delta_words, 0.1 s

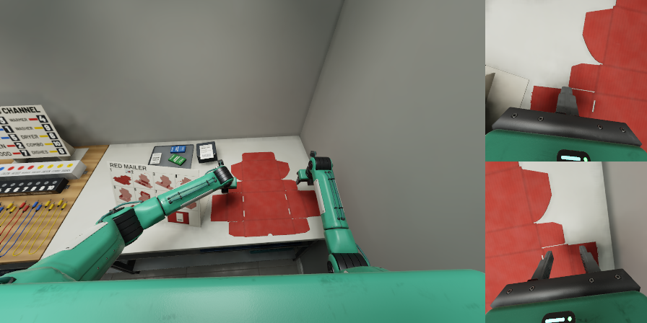R 317 756 506, -1 97 25, 100 -1 5, 54. L -85 787 489, -2 94 33, 100 0 5, 0. Base. Head -2 49. Camera 851, 0 76 65, 100 0 0

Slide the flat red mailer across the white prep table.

R right 5 down 21 away 7 tipaway 0 close 14 L left 7 down 34 away 10 tipaway 0 B500500500 E501500
